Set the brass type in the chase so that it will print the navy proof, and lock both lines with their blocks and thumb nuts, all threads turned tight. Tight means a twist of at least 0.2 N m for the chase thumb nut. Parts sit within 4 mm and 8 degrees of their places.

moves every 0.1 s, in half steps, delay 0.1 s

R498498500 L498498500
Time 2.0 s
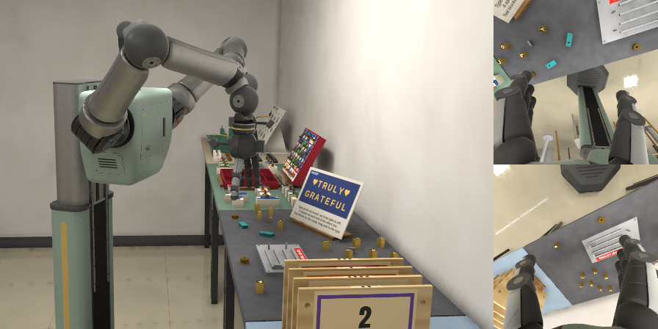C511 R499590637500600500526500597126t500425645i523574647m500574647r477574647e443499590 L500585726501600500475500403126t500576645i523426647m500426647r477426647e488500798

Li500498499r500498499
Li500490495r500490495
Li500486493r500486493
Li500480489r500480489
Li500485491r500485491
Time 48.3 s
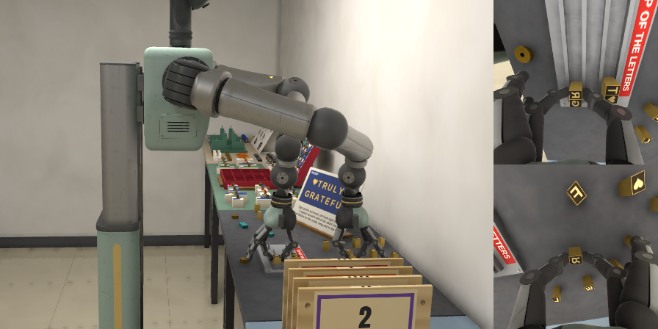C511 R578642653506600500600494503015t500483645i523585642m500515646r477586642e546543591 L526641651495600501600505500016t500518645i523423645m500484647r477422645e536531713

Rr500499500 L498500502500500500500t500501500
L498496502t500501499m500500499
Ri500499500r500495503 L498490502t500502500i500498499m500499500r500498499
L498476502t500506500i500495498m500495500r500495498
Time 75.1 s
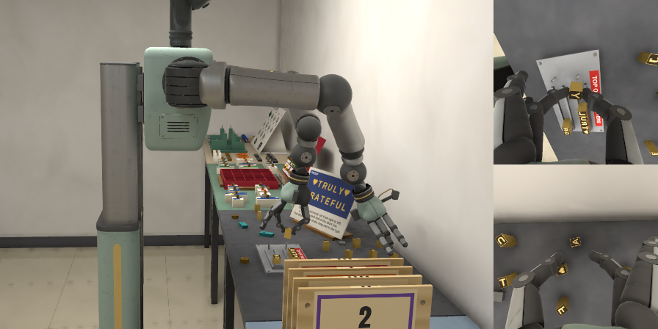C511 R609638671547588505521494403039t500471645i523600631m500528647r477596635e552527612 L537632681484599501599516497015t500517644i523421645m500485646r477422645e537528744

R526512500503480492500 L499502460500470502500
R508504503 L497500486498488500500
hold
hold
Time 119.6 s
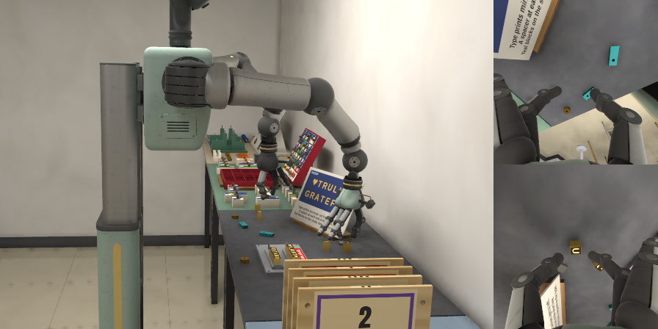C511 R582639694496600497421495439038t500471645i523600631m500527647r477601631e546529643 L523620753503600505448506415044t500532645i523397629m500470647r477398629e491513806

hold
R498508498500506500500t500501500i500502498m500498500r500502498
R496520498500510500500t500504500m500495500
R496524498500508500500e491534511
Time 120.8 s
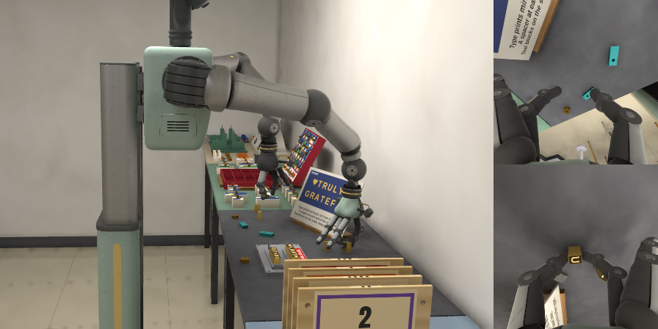C511 R582646694496600497417495444017t500480645i523599632m500515647r477600632e544536645 L523620753503600505448506415044t500532645i523397629m500470647r477398629e491513806

R494496496500496500500t500504499i500502498m500492497r500502498
R483482493500482500500t500508497i500499501m500486494r500498501
R469464490498462502500t500512495i500496503m500483492r500495504
R447442486498438502500i500494504m500484493r500494505
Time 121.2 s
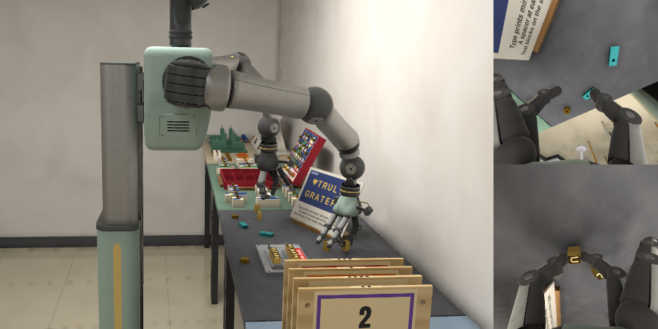C511 R580643693496600496423495436015t500480645i523597634m500513646r477597634e545534643 L523620753503600505448506415044t500532645i523397629m500470647r477398629e491513806

R431428481496418502500t500512495i500494504m500484493r500496503
R420434476496404502500t500512496i500493504r500497502
R414454475494396502500i500493504m500483493
R410476475494392502500i500493504r500498501
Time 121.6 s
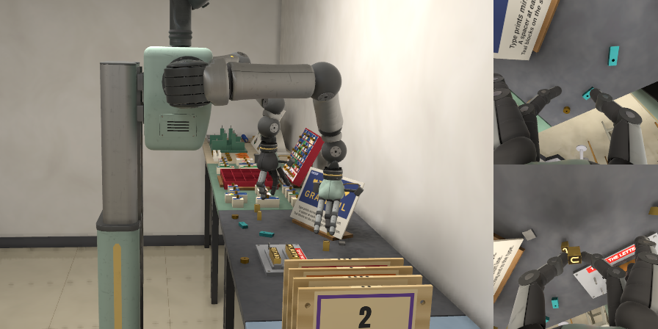C511 R562629688500600491487491401015t500481644i523588640m500513646r477590639e548514635 L523620753503600505448506415044t500532645i523397629m500470647r477398629e491513806

R412492475494392502500i500493504r500497502
R412500475494394500500i500493504r500496502e486454521
R412500473494394498500i500494503r500496502e486466523
R412500473494394498500e498494504
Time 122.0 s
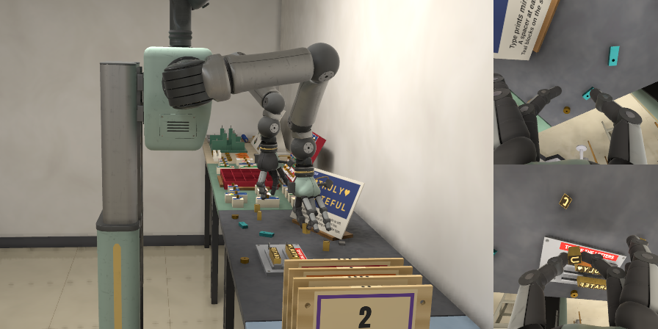C511 R544629683509599490563486424015t500481644i523580644m500514646r477586642e546504638 L523620753503600505448506415044t500532645i523397629m500470647r477398629e491513806

R412500473496396498500i500497501r500496502e507516489
R418510476498402498500e502514502
R429518478498412498500r500496502e497510516
R443522482498430498500e504528502
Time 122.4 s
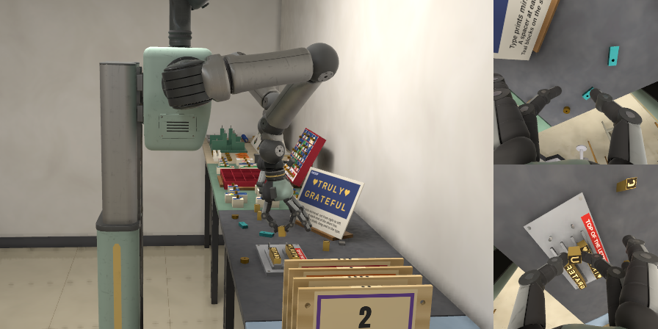C511 R526631678516599498598483487015t500481644i523577645m500514646r477582643e546507639 L523620753503600505448506415044t500532645i523397629m500470647r477398629e491513806

R459520487500452498500e506540494
R479512492500474500500r500497501e504524494
R492502495500492500500
hold
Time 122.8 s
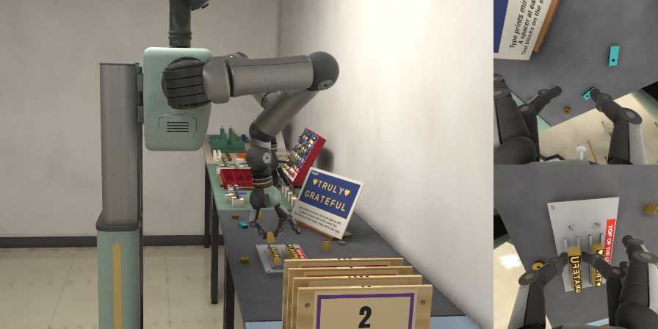C511 R521634677517598502598483511015t500481644i523577645m500514646r477579645e547512638 L523620753503600505448506415044t500532645i523397629m500470647r477398629e491513806

hold
R503512484502500502500
R506526470
R506528470502500502500
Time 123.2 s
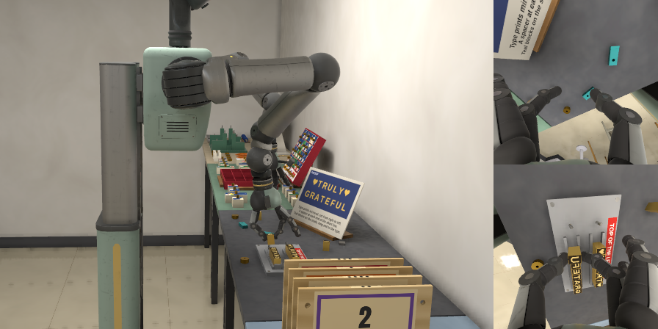C511 R521636675516599502598483510015t500481644i523577645m500514646r477578645e548512637 L523620753503600505448506415044t500532645i523397629m500470647r477398629e491513806

R502520480
R499512490
R496506498
R494504500
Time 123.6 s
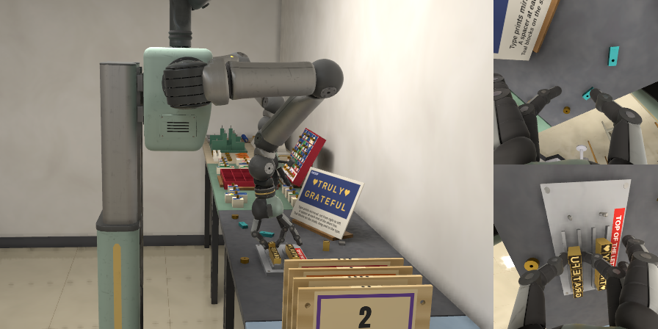C511 R522640671516599503598484510015t500481644i523577645m500514646r477578645e549516633 L523620753503600505448506415044t500532645i523397629m500470647r477398629e491514806

R494504498
R500506496499500508500
R504508496499500516500
R504508494499500516500
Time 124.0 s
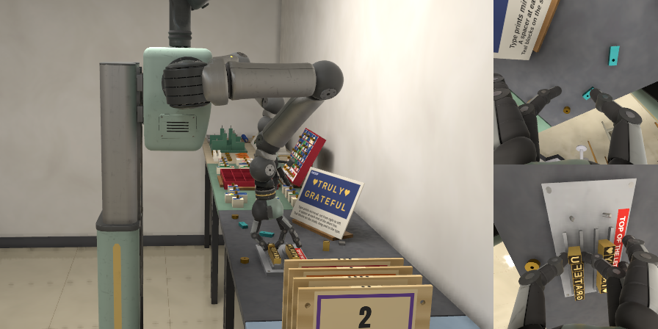C511 R522642671512599502599488511015t500482644i523577645m500514646r477578645e549517632 L523620753503600505448506415044t500532645i523397629m500470647r477398629e491513806

R503504492501500510500
R500500494502500506500
R498500498500500502500
hold
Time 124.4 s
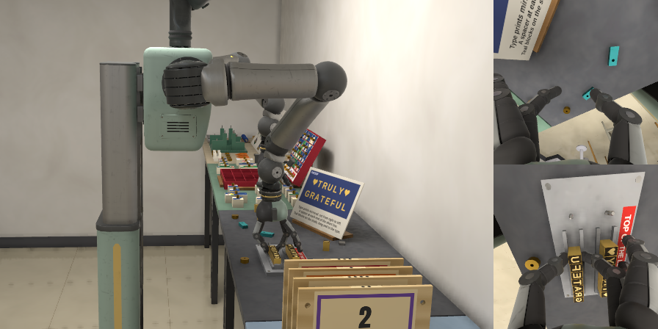C511 R522643671504600502599495511015t500482644i523577645m500514646r477578645e550517627 L523620753503600505448506415044t500532645i523397629m500470647r477398629e491514806

hold
R498500498500498500500t500506498m500491497
Rt500501500m500499500
Rt500499500m500501500
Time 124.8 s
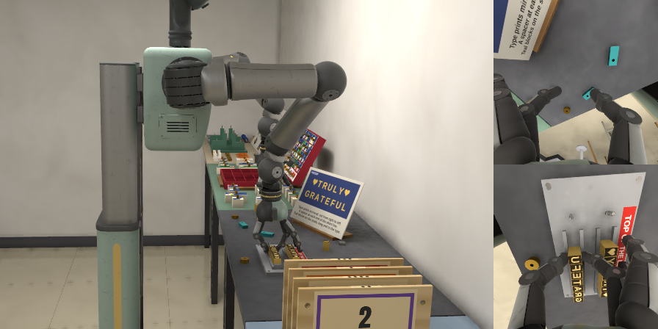C511 R522643671504600502599495511016t500481645i523577645m500515647r477578645e550517627 L523620753503600505448506415044t500532645i523397629m500470647r477398629e491514806

R498500498500502500500t500499500
R498498498t500499500
R498490498t500499500m500501500
R498478498t500495500i500502499m500505500r500502499
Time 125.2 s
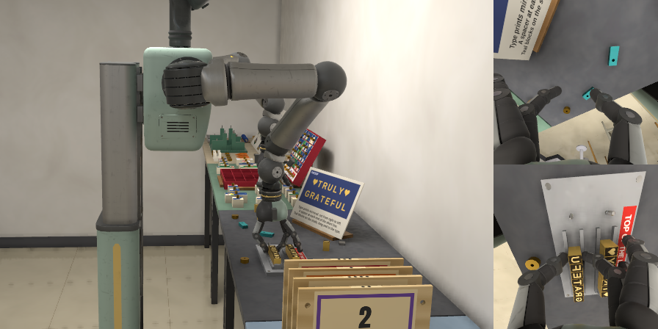C511 R522642671504600502599495511019t500480645i523577645m500516647r477578645e550517627 L523620753503600505448506415044t500532645i523397629m500470647r477398629e491514806

R498468498500502498500t500490500i500512494m500511500r500512493
R500468498500518498500t500492500i500517491m500509500r500517491
R502474498500538500500t500496500i500516490r500516490
R508482499500564502500i500512491r500512491
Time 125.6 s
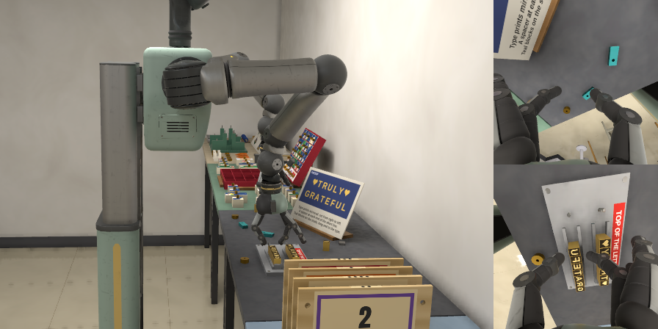C511 R522636670505600501600495501035t500472645i523591639m500525647r477592638e550513626 L523620753503600505448506415044t500532645i523397629m500470647r477398629e491514806

R514488497500584500500i500509493r500504496
R518494495502598500500i500507495
R522498496502606500500
R526500496500608500500i500501499r500505496e504516478
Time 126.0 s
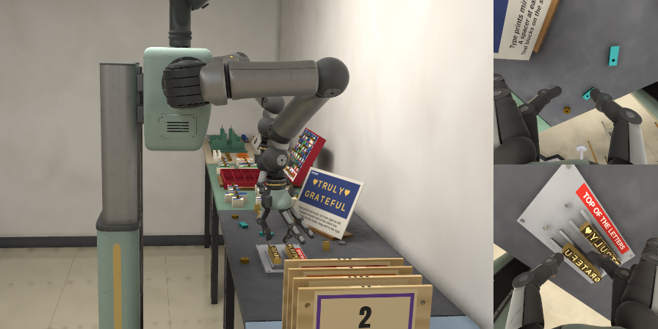C511 R527634670504600498573496432037t500472645i523602630m500526647r477594636e551516621 L523620753503600505448506415044t500532645i523397629m500470647r477398629e491514806

R530498496500610500500e502518478
R532500498502608500500i500502498e502520476
R534500499502610500500r500504497
R536496499502608500500r500504496
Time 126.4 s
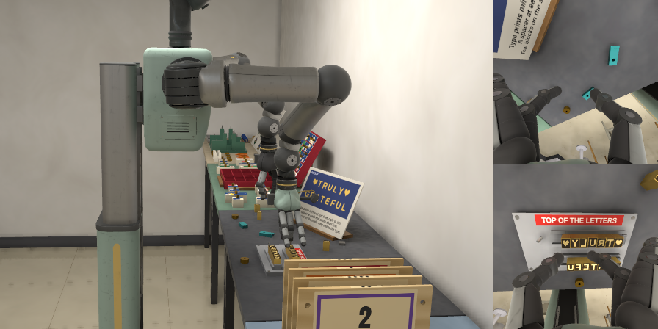C511 R533634670502600496510496401037t500472645i523601631m500526647r477598633e552519617 L523620753503600505448506415044t500532645i523397629m500470647r477398629e491514806

R536500499504610500500r500504496
R538498501506610500500
R538498501510608503500i500503497
R540498503514608505500
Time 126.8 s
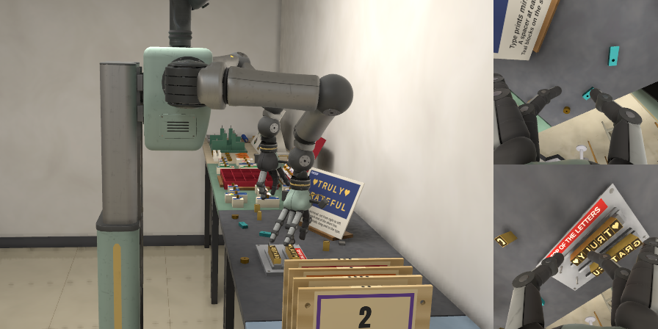C511 R542634671498600500433498426037t500472645i523601631m500526647r477602629e552525609 L523620753503600505448506415044t500532645i523397629m500470647r477398629e491513806

R540500505515608507500e492528447
R542500507517610509500e490528449
R541498509519608514500
R539498513521606518500
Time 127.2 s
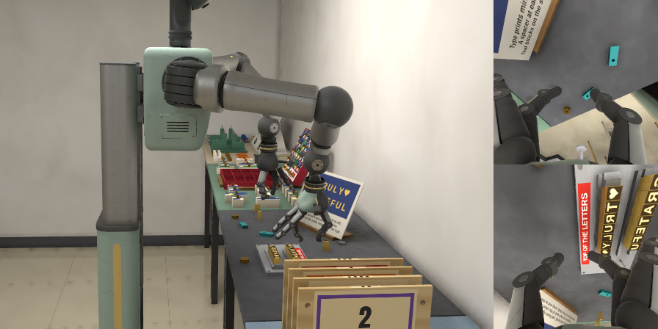C511 R551634673497599514400497499037t500472645i523601631m500526647r477603629e550531597 L523620753503600505448506415044t500532645i523397629m500470647r477398629e491513806

R539500515523604520500
R539500519522604524500
R538498521524604530500e481540466
R538498525525602534500e480540472
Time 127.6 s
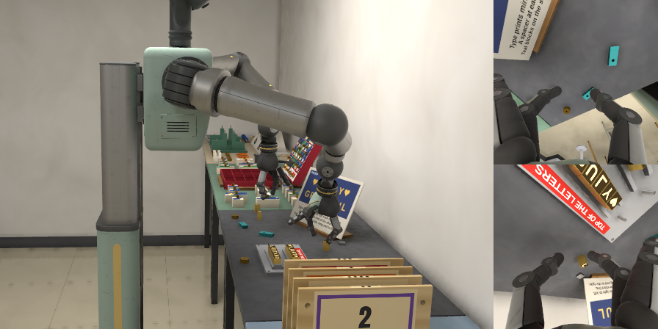C511 R560634677498595532432475569037t500472645i523601631m500526647r477603629e546541587 L523620753503600505448506415044t500532645i523397629m500470647r477398629e491513806

R536500529525598536500e479546482
R536500531523598542500e481548492
R533500537522598548500e482550503
R531504543522594550500e483550513
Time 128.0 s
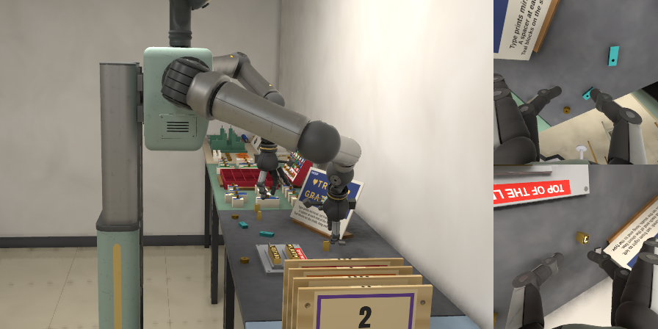C511 R570634686501587550517451585037t500472645i523601631m500526647r477603629e541553583 L523620753503600505448506415044t500532645i523397629m500470647r477398629e491513806

R530508547522594554500
R530512550520592558500
R528518556517588560500
R524520556516580557500
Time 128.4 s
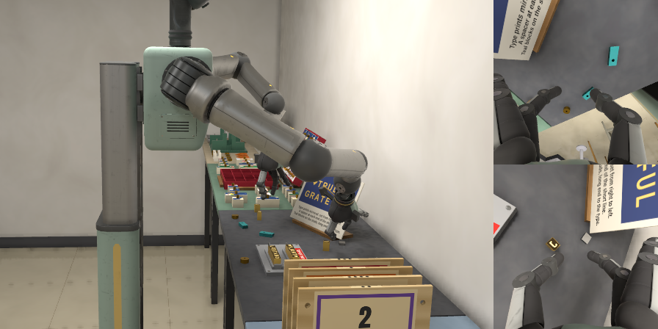C511 R576637696503580559578461549037t500472645i523601631m500526647r477603629e538561588 L523620753503600505448506415044t500532645i523397629m500470647r477398629e491513806

R520518556514574555500
R515514543509556543500
R508508531506538531500e499512538
R503502514503522516500
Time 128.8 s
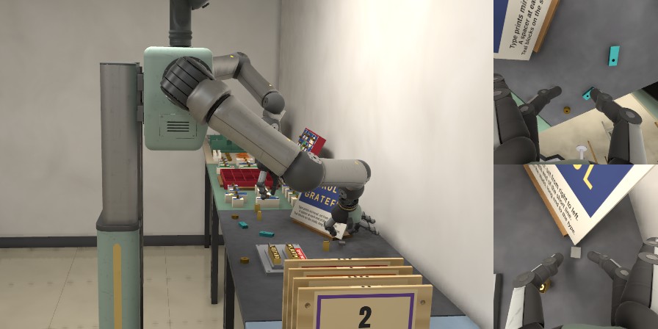C511 R580641707504577564600493502037t500472645i523601631m500526647r477603629e535571600 L523620753503600505448506415044t500532645i523397629m500470647r477398629e491513806

hold
R498498498
hold
R498500498
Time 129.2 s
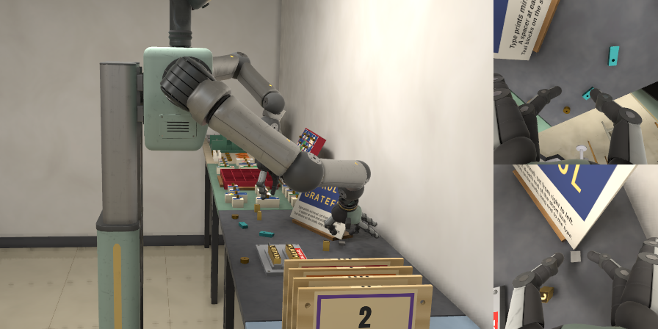C511 R581641708505577564600498496037t500472645i523601631m500526647r477603629e535571602 L523620753503600505448506415044t500532645i523397629m500470647r477398629e491513806

R498506498
R496514498502502498500
R496518498
R498516496
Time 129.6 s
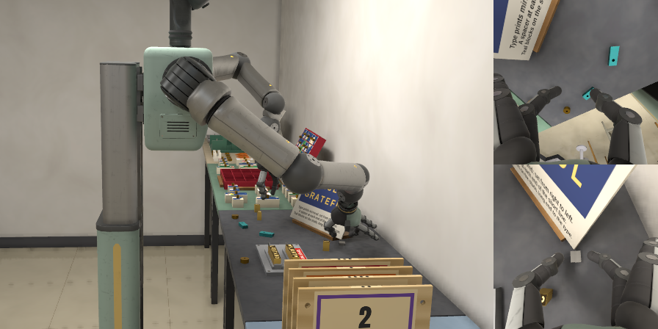C511 R580643708506576564600497495037t500472645i523601631m500526647r477603629e535572602 L523620753503600505448506415044t500532645i523397629m500470647r477398629e491513806

R498508498
hold
hold
hold
R498504498t500504500i500502498m500496500
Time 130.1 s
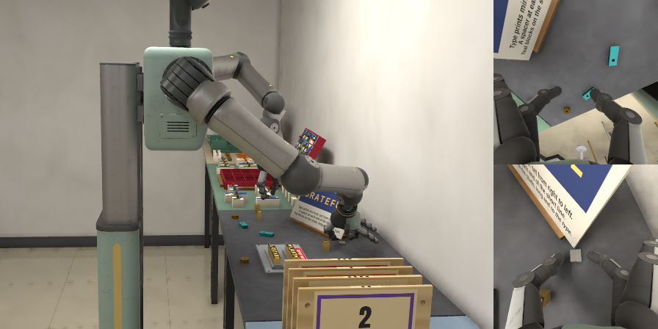C511 R581645708506576564600497495037t500472645i523601631m500526647r477603629e534573602 L523620753503600505448506415044t500532645i523397629m500470647r477398629e491513806

R498510498t500505500m500494500
R498510498t500505500
R498504498t500505500m500494500
Rt500505500m500494500
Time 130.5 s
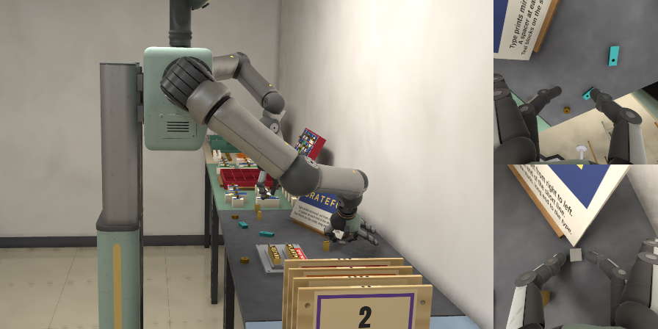C511 R581647708506576564600497495028t500476645i523600631m500522647r477603629e533574603 L523620753503600505448506415044t500532645i523397629m500470647r477398629e491513806

Rt500505500m500494500
Rt500505500m500494500
Rt500505500m500494500
Rt500505500m500494500
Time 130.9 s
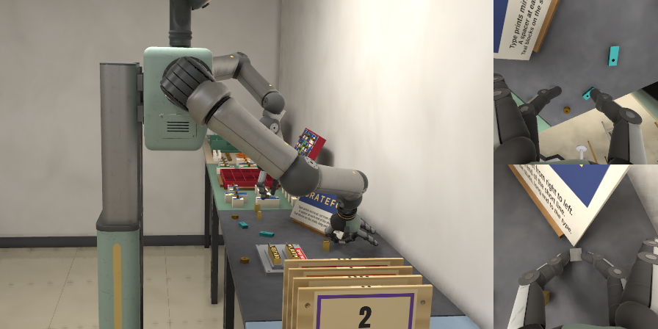C511 R580647708506576564600497495015t500482645i523600632m500514647r477603629e533574603 L523620753503600505448506415044t500532645i523397629m500470647r477398629e491513806

Rt500505500m500494500
Rt500505500m500494500
Rt500505500m500494499
R498500498t500505500m500495499
